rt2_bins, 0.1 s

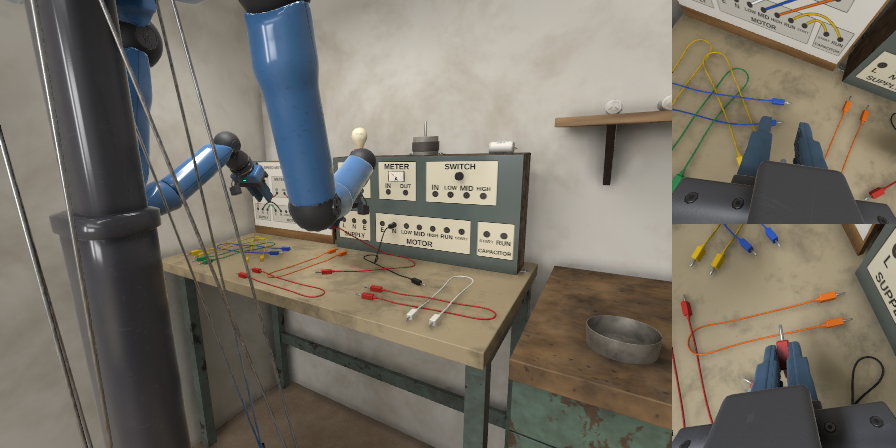R 499 22 135, 11 57 -81, 98 -19 0, 12. L 443 250 212, 66 13 -74, 20 -98 0, 26. Base. Camera -366 -645 373, 78 59 -22, 59 -80 -5

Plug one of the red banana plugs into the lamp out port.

0 132 128 135 128 128 107 255 128 128 128 128 128 128 184 128 128 128
